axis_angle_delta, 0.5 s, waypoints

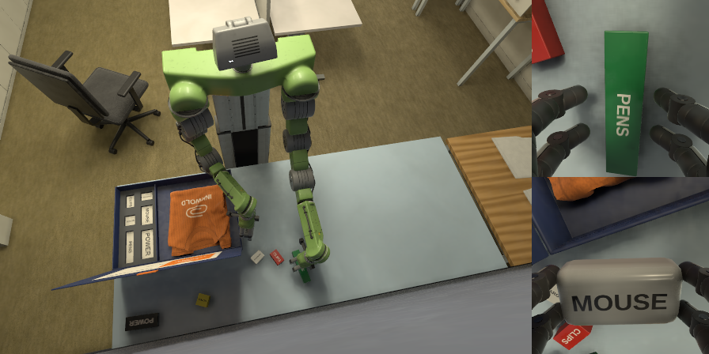R 400 -61 125, 9 -1 -100, -95 31 -8, 95, tips 18 -56 147, 18 55 147, -18 55 146, -18 -56 147. L 601 158 48, 2 -14 -99, -14 98 -14, 54, tips 18 35 147, 18 -35 147, -18 -35 147, -18 35 147. Base. Camera 766 -78 1459, -41 10 -91, 19 98 2

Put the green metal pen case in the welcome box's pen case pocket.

right position: 0.0 0.0 0.0; gripper: 8.0; thumb: 0.0 1.5 0.0; index: 0.0 -2.2 0.0; middle: 0.0 -2.4 0.0; ring: 0.0 2.4 0.0
left position: 0.0 -0.1 -2.4; rotation: -0.29 -0.95 0.10 0.1; thumb: 0.0 0.0 0.0; index: 0.0 0.0 0.0; middle: 0.0 0.0 0.0; ring: 0.0 0.0 0.0
base: 0.0 0.0 0.0
